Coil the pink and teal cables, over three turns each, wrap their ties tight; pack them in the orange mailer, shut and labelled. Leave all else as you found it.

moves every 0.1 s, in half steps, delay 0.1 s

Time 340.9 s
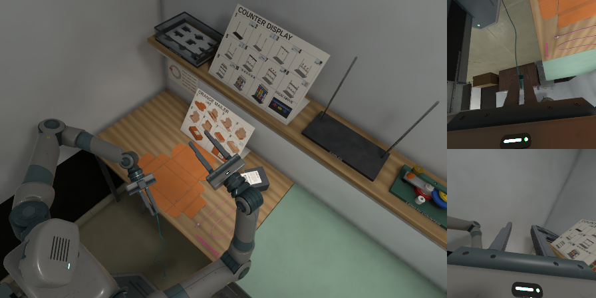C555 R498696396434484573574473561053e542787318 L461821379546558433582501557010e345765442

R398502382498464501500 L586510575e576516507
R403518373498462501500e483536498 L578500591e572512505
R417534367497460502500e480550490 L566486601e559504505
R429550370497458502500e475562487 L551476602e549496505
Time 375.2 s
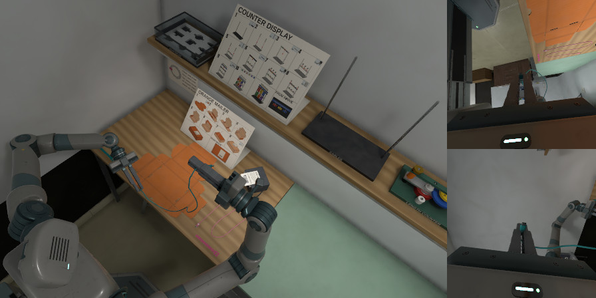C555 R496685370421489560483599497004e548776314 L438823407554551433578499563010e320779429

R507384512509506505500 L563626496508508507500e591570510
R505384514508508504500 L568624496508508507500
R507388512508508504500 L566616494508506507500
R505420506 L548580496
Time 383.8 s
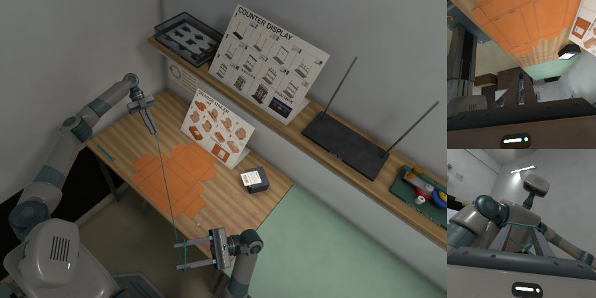C555 R487741312404484475480471594053e536820280 L448794472547558433582500557010e370761445

hold
hold
R508552494496492475500 L494448499
R517604492490486452500e525474490 L492400503
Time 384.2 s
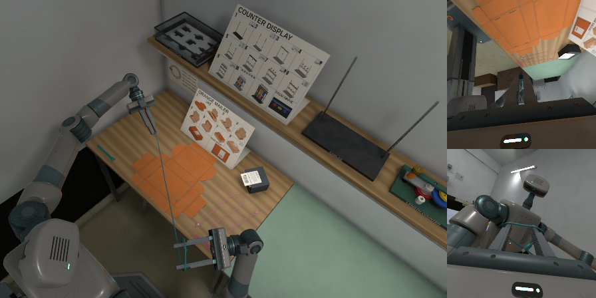C555 R487741312404485475480471594053e537820280 L447793472547558433582500557010e370761445

R512642493486490433500e542460462 L498362507
R504646495486502430500e556446431 L509362505
R492630499490512439500e558442409 L521380501e564408498
R488610501495520451500e549444403 L526404498e562410492
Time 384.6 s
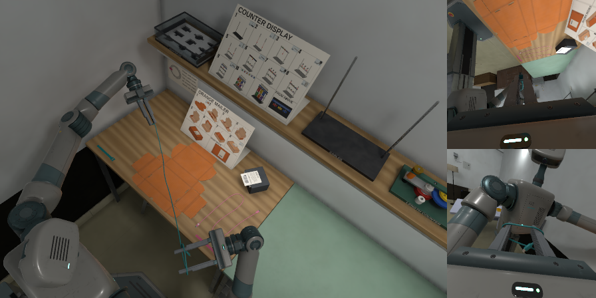C555 R489761312405513471469487594053e542814274 L447775473547558433582500558010e373751445

R484596505498522461500e537452411 L528422493e560412489
R485578507499522470500e525460425 L522438496e553428487
R486562508501518479500e516474442 L519452492e545446490
R489548509502516486500 L517460492e540460489
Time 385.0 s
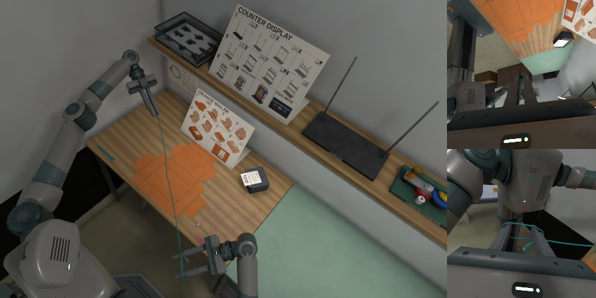C555 R487779313409536480477497597053e549806258 L452760473546558433582500557010e381736444

R489544509501514489500 L515466491e541464491
R490542510501514489500 L515466491e541462488
R490542510501514489500 L516466488e546460487
R489554516502518486500 L521456484e546458482
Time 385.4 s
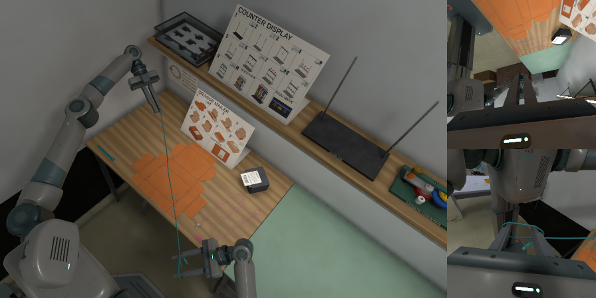C555 R485788314410543488486498599053e549805251 L455754473547558433582500557010e386729442

R487582528505528484500 L529430472e545452480
R487610545506538482500 L538404458
R490626561511544484500 L541388442
R498626572513544487500e446556451 L537386431e494452489
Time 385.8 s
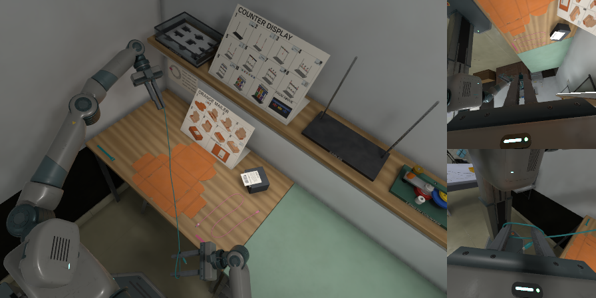C555 R483801319414551502500497600053e546809244 L461743470547558433582500557010e391720439

R506618582513542490500e443560469 L531392423e471464495
R514606593514538495500 L520400418e456478502
R524596606513538497500 L508404410e445486505
R536588614514536499500 L498410400
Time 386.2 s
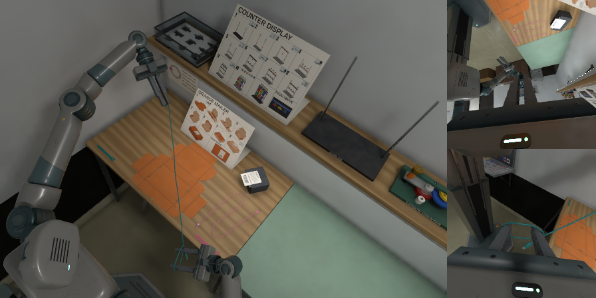C555 R484821333420554526524489596053e536819237 L467725457546558433582500557010e386712438

R545576620514532499500 L486416391
R556562621513530500500 L474428388e430496504
R565544622512528499500 L462442390
R575528622509526498500 L449458393
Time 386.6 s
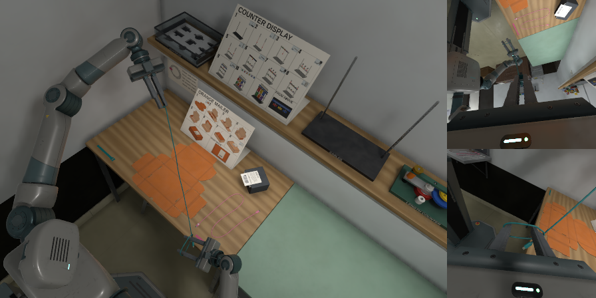C555 R491835353427551545542481589053e529827242 L466710440547559434582500558010e373709438

R582510621508524497500 L436472398
R589492614506524495500 L427486403e404514497
R591476607504524492500 L416500408e399520495
R595460599503524490500 L409516416e397526492
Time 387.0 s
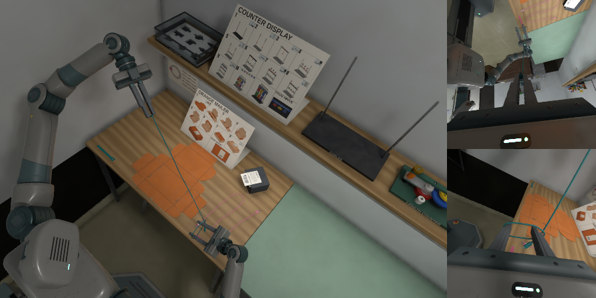C555 R505839373434549557553477581053e529829255 L456705422547558434582499558010e358711439

R598444591501526489500 L405530427e399538490
R598430581501528489500 L405542437e399544487
R595416570503532488500 L407554449e402550485
R592406560503534488500 L408564457e401554481
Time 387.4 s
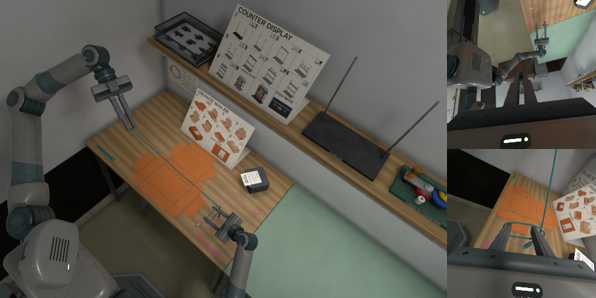C555 R522830389446552566563473573053e534824268 L441709410547558434581499558010e339716437

R585394548506536488500 L412574465
R579384537509538488500 L415582472
R572374527513542490500e515478529 L422590477
R564366521518544494500e503490530 L428598483
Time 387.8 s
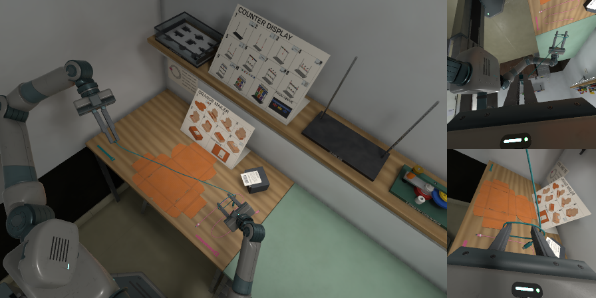C555 R537813398464553577574466558053e540817274 L426721404548558434582499558010e322725433

R553362512523546497500 L438602485
R544360504528544501500 L449604489
R532356498535542506500 L457610490
R522350496544538511500 L467616487
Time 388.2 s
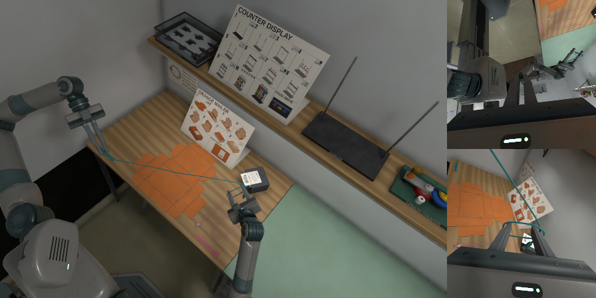C555 R547790401488544589585458532053e541815278 L414739401547557433582500558010e308736427

R510348497553530519500 L479624483
R498344501560518524500 L490628477
R488346507563504529500 L502632470
R479352512561490529500 L513630462
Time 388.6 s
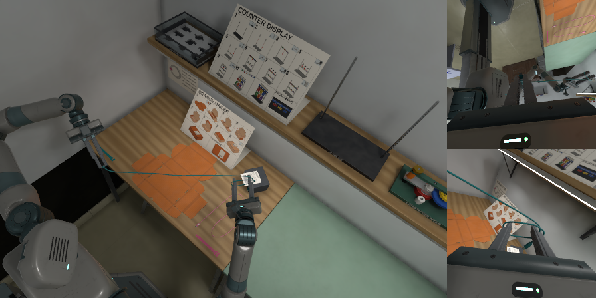C555 R550764401503517599592462504053e536819283 L410760399547557433582500557010e300743421

R469358516555476528500 L523618454e503516500
R459362516547466524500 L532606450e516512511
R447364513540458519500 L544598446e530512525
R447380506531460514500 L545586450e536514530
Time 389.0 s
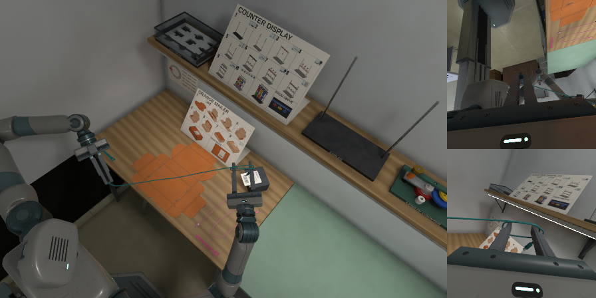C555 R545740405492484598597477504053e531820294 L413782393547557433582500557010e299747421

R463422501519472508500 L533554467e528508523
R483462498510486503500 L515522483
hold
L501496494500500500500
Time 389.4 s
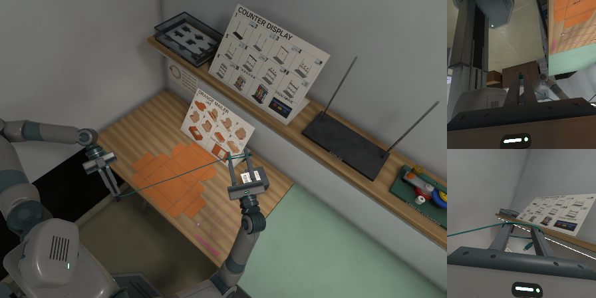C555 R538725406476470592596481519053e532815302 L419793387547557433582500558010e303748424

hold
hold
hold
hold
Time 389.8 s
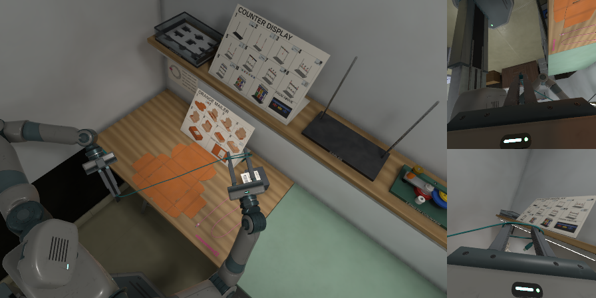C555 R538724406475469592596481519053e532815302 L419793386547557433582500558010e303748424

R499498496
hold
R491486495501494502500 L508510491
R461448492506478501500 L535542480
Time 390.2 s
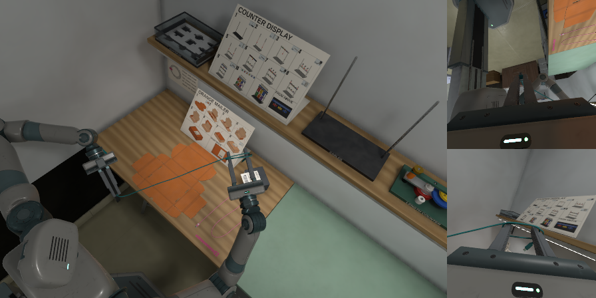C555 R537724406475469592596481519053e532815302 L419793386547557433582500558010e303748424

R429410487508462501500 L565572470
R406392477508454501500 L589590471e602528563
R395398463506452498500 L601590480e616528564
R390410446504456495500 L606584493
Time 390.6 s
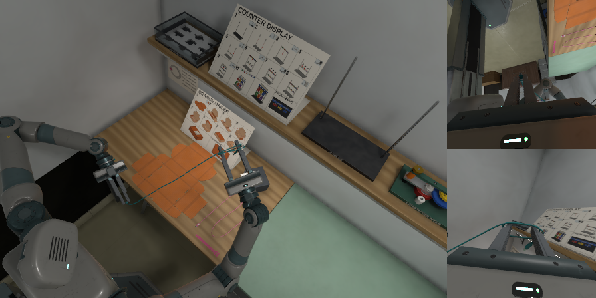C555 R526710404457466584590480538053e534808309 L430805382547557432582501557010e313751431

R386424432501460492500 L606574506
R383438419499464493500 L605562524
R386456409499466493500 L602552540
R390474401499468496500 L600538557e599524527
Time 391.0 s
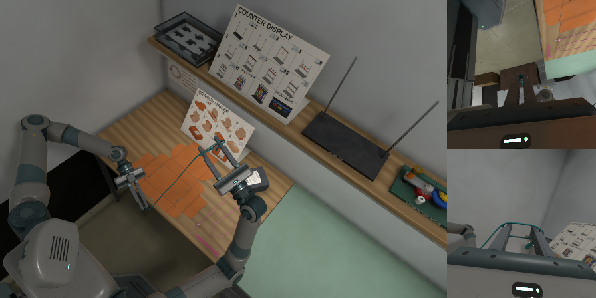C555 R506698394437468571578476558053e538798314 L448817384547557432582501557010e333757440

R396490393500470497500 L593526570e594520520
R404506387502472499500 L584510582e584510516
R413522382504472499500 L573496590
R422538381506470501500e472556481 L561484594
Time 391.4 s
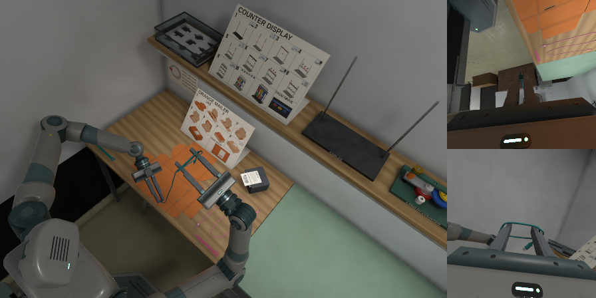C555 R488697376426469559567475570053e538798314 L464822396547557432582500557010e349761443

R432552380506468501500e461570480 L548472597
R441568381506464501500e450582478 L536458599
R450584384504460499500e442588471 L529446599
R461598391504456495500e439588467 L521434595
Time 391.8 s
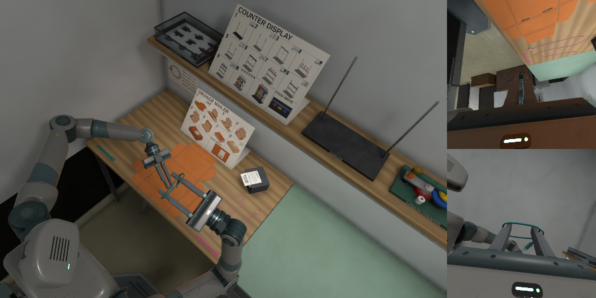C555 R476706357416467544553473581053e533809310 L472817414547557433582500557010e358761444

R471608398501454492500e443578463 L514424590
R480620409498452484500e452566461 L510414584
R487630421496454478500e467552457 L508406575
R492638435491456469500e486534455 L507394568
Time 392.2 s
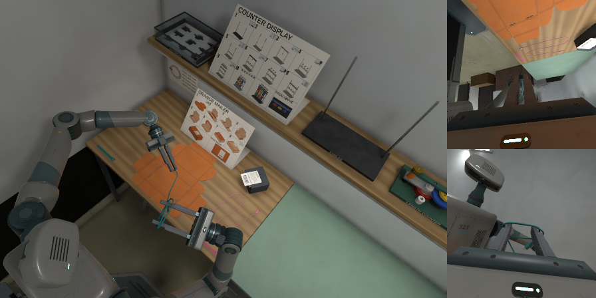C555 R471725340406473520528471591053e524823303 L475804429547557433582500557010e363756445

R495644448486462460500e504520454 L509386557
R498650461483472452500e520506451 L509378544
R500654477479484448500e538496438 L512370531e540458499
R499656493479498443500e557482417 L512362519
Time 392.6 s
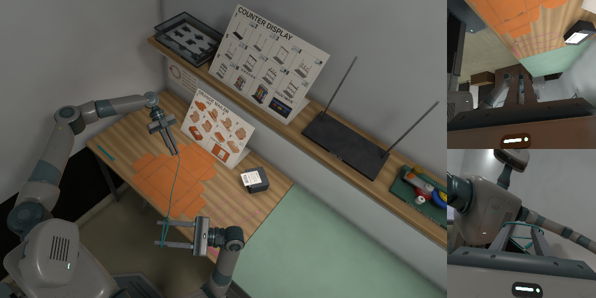C555 R470750332400495501502475597053e522828295 L477784440547557433582500558010e368747446

R501640504482508448500e565474411 L511372507
R501594504489508463500e548476435 L506412501
R501544502e525486468 L502456496
hold
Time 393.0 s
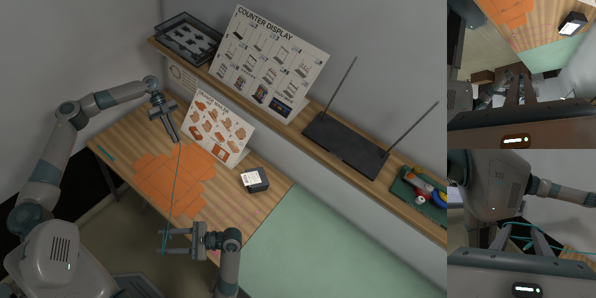C555 R470772333402522502499485599053e531825281 L479765441547558433582500557010e373739445

hold
hold
hold
R499498496
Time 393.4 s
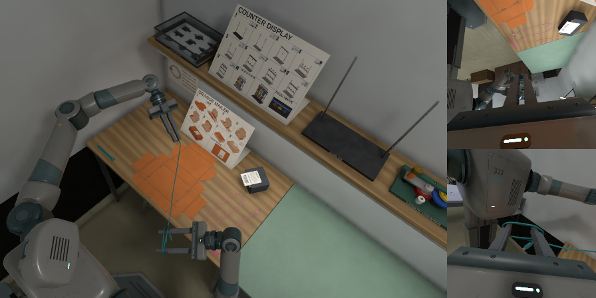C555 R470773333403523503499486599053e532824280 L479765442547557433582500557010e373738445

R498498494
hold
R498498497
hold
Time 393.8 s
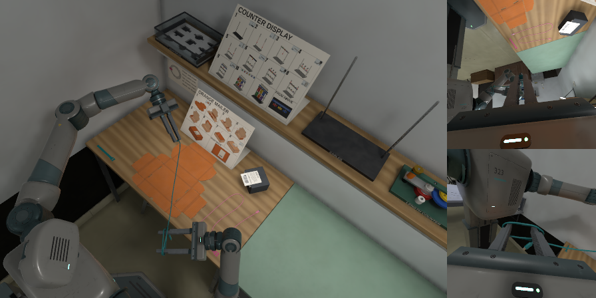C555 R470773333403524503499486599053e532824280 L479765442547557433582500557010e373738445

hold
R503546513497512487500e513496467 L505466491
R506594531495524474500e521494436 L511434484
R515626549494534467500e512502425 L515410473
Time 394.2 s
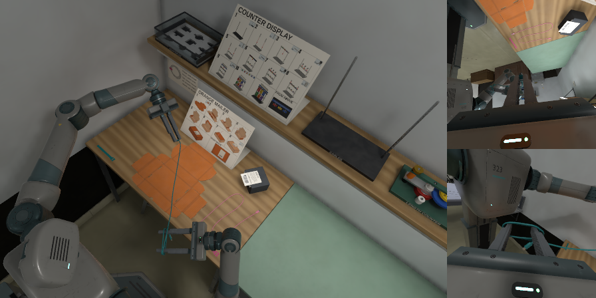C555 R470776335404527506502487599053e533824279 L479762441547557433582500557010e373738445

R524628560495538468500e495514438 L513404462e525474496
R533622575499542473500e477526454 L509406450
R541614592503544478500 L499408443
R554598605506542482500 L487414434
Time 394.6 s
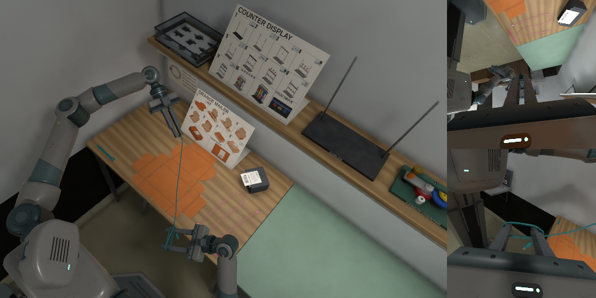C555 R474798346413543525522487597053e533826267 L481747435547558433582500558010e376732444

R563582610506540485500 L475420423
R571560614507538487500e480516520 L465432416
R577542615507536489500e486510534 L456444415
R585520619508536491500e493502549 L446460411
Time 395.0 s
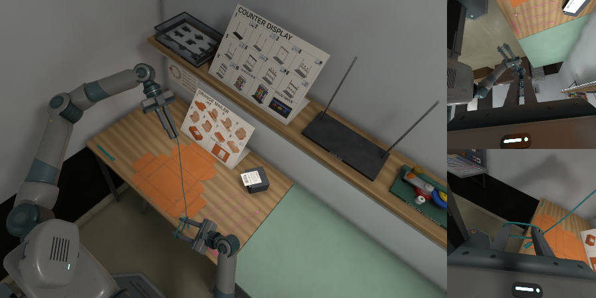C555 R486812365425549545542481589053e528830266 L477734422547558434582500558010e371726443

R591500620508536491500e501492557 L437474407e432490494
R592478618509536493500 L432490406e427496494
R589460614512536496500 L432502406
R585440609514534499500 L434518409
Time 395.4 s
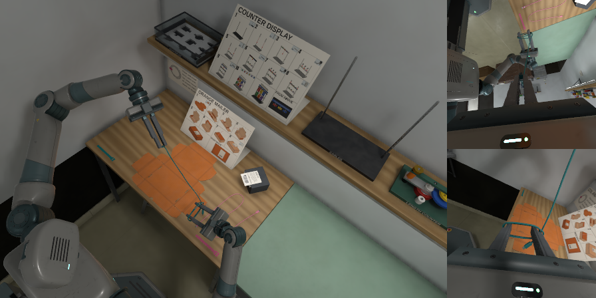C555 R501812385438549561558475578053e528829275 L467730407547558434582500558010e359724443

R578424604517534502500 L440530410
R569408598521530507500 L448544411e447518493
R557396593524528512500 L456556410
R547382580527524515500 L461568414
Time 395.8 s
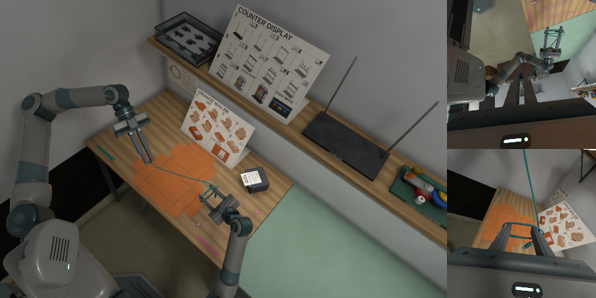C555 R514799402450541576571469563053e530825286 L457736392548558434581500558010e347727441

R536372566526520518500 L466580420
R524362550528516519500 L474594431
R514356537530514522500 L482606441e480540500
R499350521531508524500 L492620453e490546503
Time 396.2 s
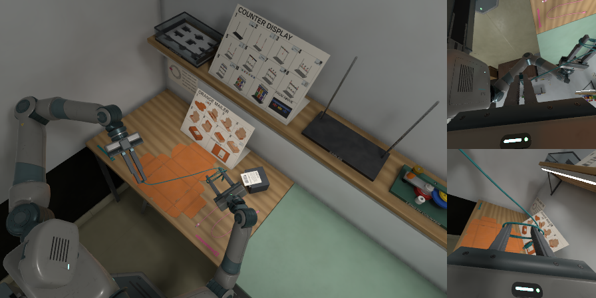C555 R520777414455523586581468550053e530821297 L452750379547557433582500558010e340732441

R486346505531504524500 L500626464e496548505
R472350487531496524500 L508620478e511550507
R463364475528494523500 L511602489
R472408477521494517500 L509566495
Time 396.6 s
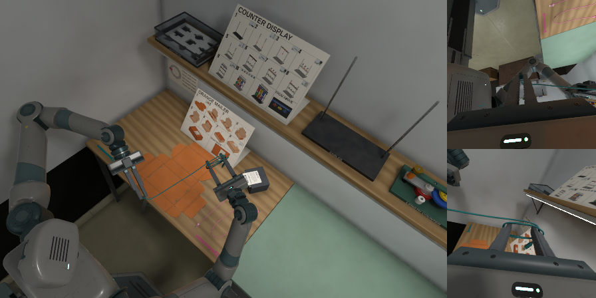C555 R518752415455501589585471544053e528818306 L452771374547557433582500558010e338740441

hold
R497484492
hold
hold
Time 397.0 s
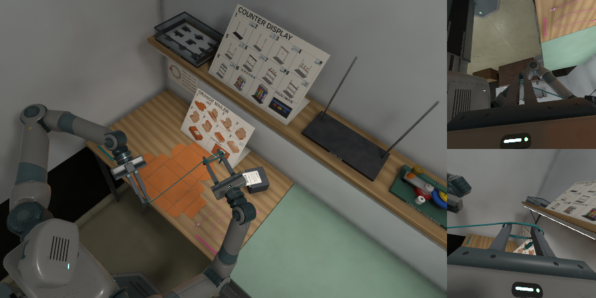C555 R515743413453493588586473543053e526817309 L453777374547557433582500558010e339744442

hold
R476458476512494509500 L510524503
R449418451522488518500e468510525 L523550510
R424398425527478522500e462512530 L536568517
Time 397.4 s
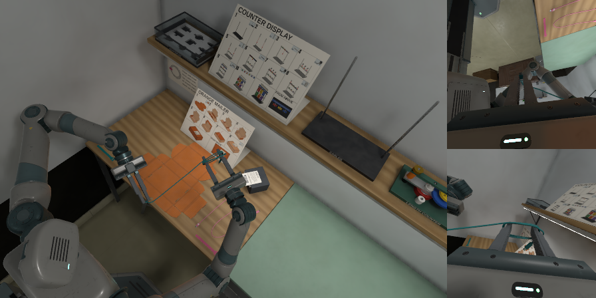C555 R513740411452488587586474544053e525817309 L454779374547557433582500558010e340744442

R414406412524470522500e462512527 L547568527
R406428399521462517500e469514516 L554560537
R401448389517456512500e470516511 L564552546
R395476382512452506500e473520501 L571538556
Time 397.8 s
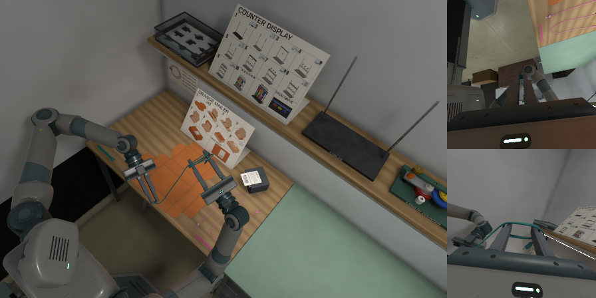C555 R498725397440471575580477555053e520820313 L462791380547557432582500557010e346750443

R394500377508448501500e475522494 L576526565
R399530381502448493500e482526484 L575510571
R407556387497450487500e488528474 L573496570
R417584403490454480500e497526464 L571482571503496500500
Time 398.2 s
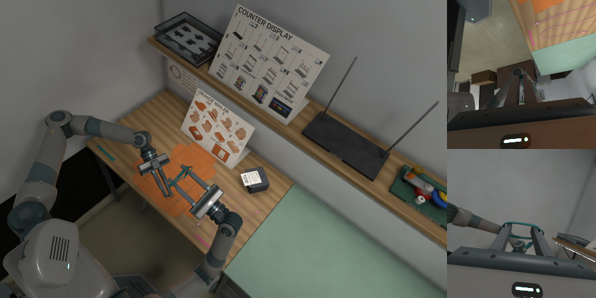C555 R480726378422469554561474575053e516824312 L475795391547557432582500557010e357754445

R429608419482458474500e504524456 L571466571501494502500
R447624442475466468500e515518451 L569446573503492500500
R463632465471476467500e522510450 L567426572502490499500
R484628492470488468500e528504455 L559404566502488499500
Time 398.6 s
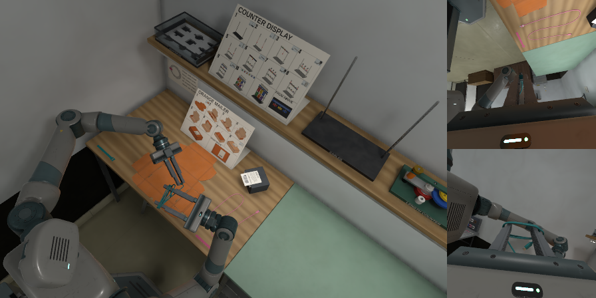C555 R469744366408486537539476589052e515828305 L487789404548557434581500559010e368752445

R497620512470496468500e529498462 L549388556500488500500
R512606531474506470500e530490474 L534380544500490500500
R522590544476514473500e530488479 L523382533500490500500
R529572556480522478500e525488486 L515390516500490500500
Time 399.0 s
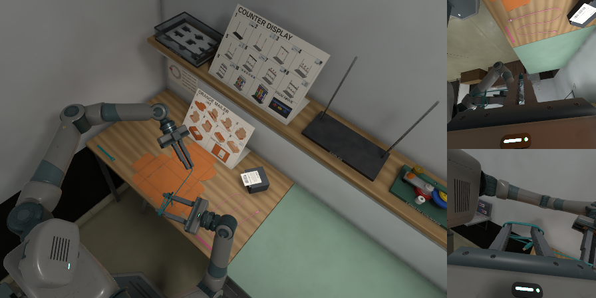C555 R469765368407509536534485593052e520829298 L495770414552558437577500564010e375743445

R535552564484528482500e521488494 L510394500502490499500
R537532567489532489500e513488500 L501394479502490499500
R540514568491534495500e506492505 L491394459500490500500
R536496563494532502500 L476398437499490498500
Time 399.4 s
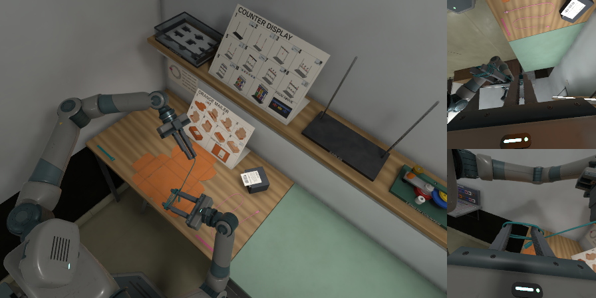C555 R475774379415521548547490588052e523827296 L497752413556558440573500568010e377733444

R530480555499530508500 L463408417499490498500e460442491
R524470544503528513500 L448426401499490498500e449446489
R517464535505524516500 L440446390496490501500e441456490
R510464523505520519500 L434474386482490506500e445484495
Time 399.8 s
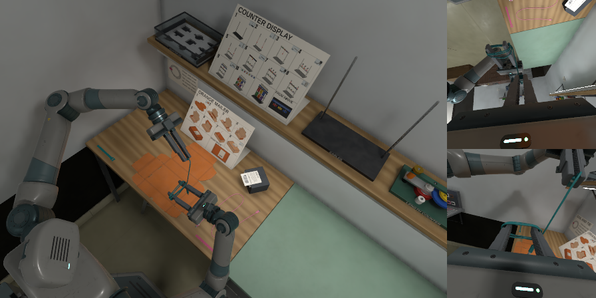C555 R480771389423518562562493578052e522827297 L490738400559558444569500573010e370722442

R505464514503514520500 L434498386465492514500e452508500
R502470506505508519500 L436528388447492516500e452544507
R501472502505504516500 L438552391435490515500e446576512
R498480497505502514500 L444576402430488514500e441606515
